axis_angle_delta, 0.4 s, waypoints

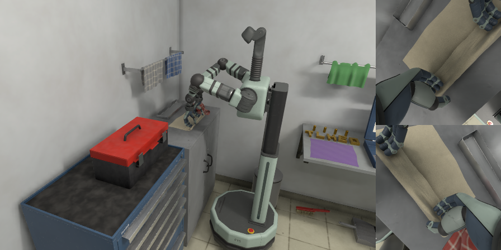R 445 -163 932, -58 0 -82, 82 1 -58, 25, tips 13 21 104, 18 58 105, 3 58 106, -10 58 102. L 445 12 932, -58 1 -82, -82 0 58, 24, tips 12 -21 105, 17 -58 105, 3 -58 105, -11 -58 102. Base. Camera -88 1589 1734, 31 -85 -44, -94 -35 2

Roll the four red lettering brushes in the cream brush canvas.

right position: -0.8 0.0 0.0; gripper: 2.5; thumb: 0.0 0.0 0.0; index: 0.0 0.0 0.0; middle: 0.0 0.0 0.0; ring: 0.0 0.0 0.0
left position: -0.9 0.1 0.0; rotation: -0.11 0.85 0.51 0.1; gripper: 2.4; thumb: 0.0 0.1 0.0; index: 0.0 0.0 0.0; middle: 0.0 0.0 0.1; ring: 0.0 0.0 0.0
base: 0.0 0.0 0.0
